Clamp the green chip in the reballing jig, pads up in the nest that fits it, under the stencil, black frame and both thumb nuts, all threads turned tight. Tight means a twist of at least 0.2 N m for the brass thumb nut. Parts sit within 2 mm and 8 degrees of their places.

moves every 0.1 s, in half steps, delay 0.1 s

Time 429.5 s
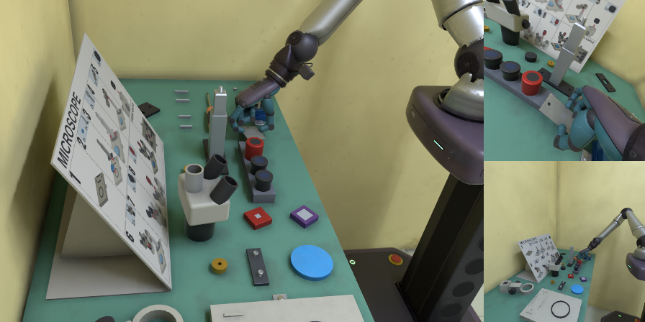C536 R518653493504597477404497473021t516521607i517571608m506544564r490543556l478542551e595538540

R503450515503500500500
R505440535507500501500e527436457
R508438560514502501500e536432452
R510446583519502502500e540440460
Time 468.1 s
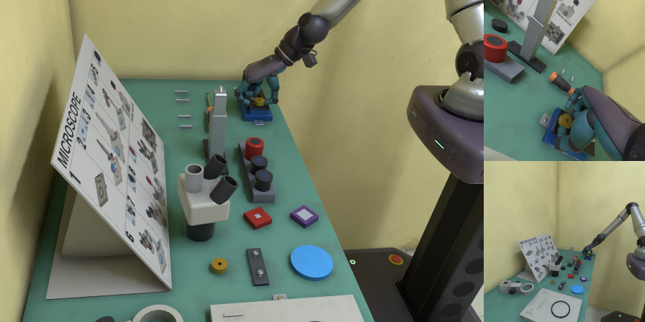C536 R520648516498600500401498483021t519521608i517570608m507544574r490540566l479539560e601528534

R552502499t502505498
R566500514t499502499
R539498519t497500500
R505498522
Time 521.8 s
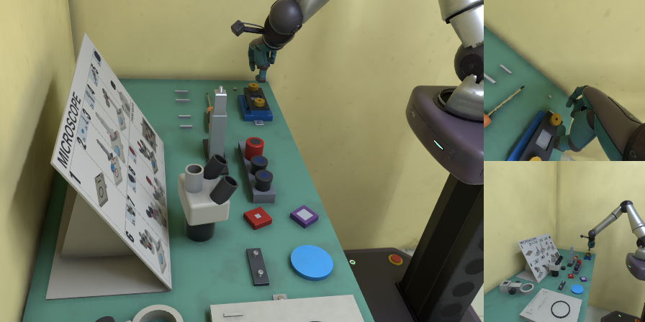C536 R521635540500600502476498597028t516518607i516577608m507544574r490540566l479539560e596521523

R552400506
R545420505
R530446504
R519470502
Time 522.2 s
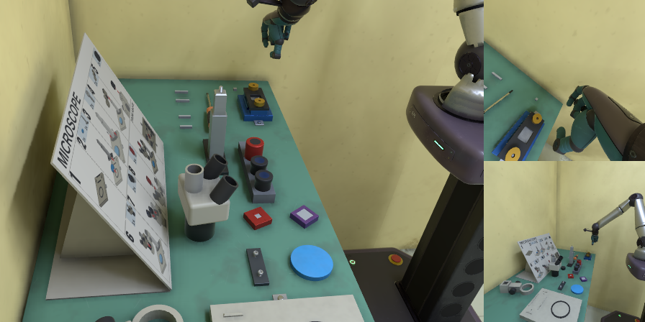C536 R528619541499600502476498597029t516516607i516578608m507544575r490540566l479539560e608512515

hold
hold
hold
hold
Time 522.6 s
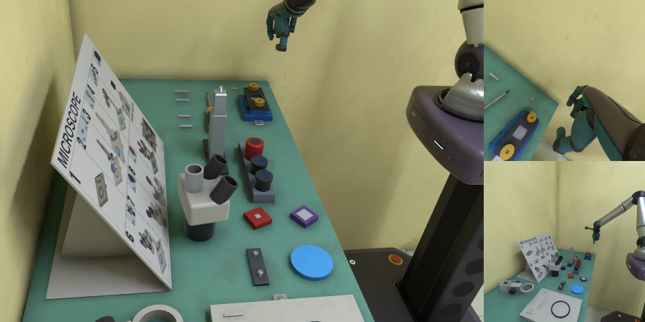C536 R530617542500600502476498597029t516516607i516578608m507544575r490540566l479539560e609511514

hold
hold
hold
hold
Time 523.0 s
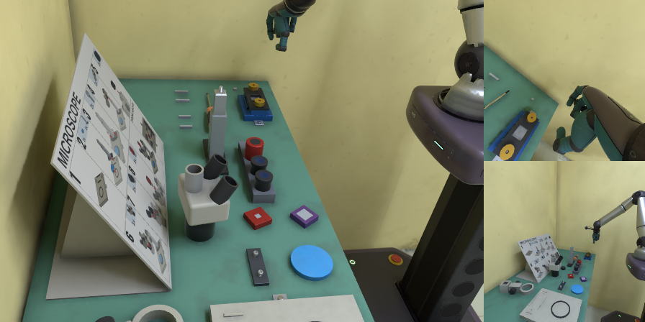C536 R530617542500600502476498597029t516516607i516578608m507544575r490540566l479539560e609511514

hold
hold
hold
hold
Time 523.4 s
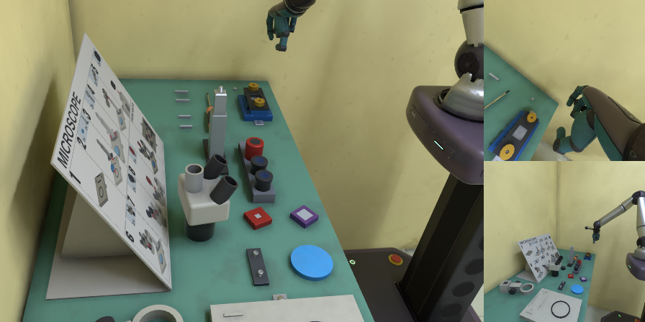C536 R530617542500600502476498597029t516516607i516578608m507544575r490540566l479539560e609511514

done
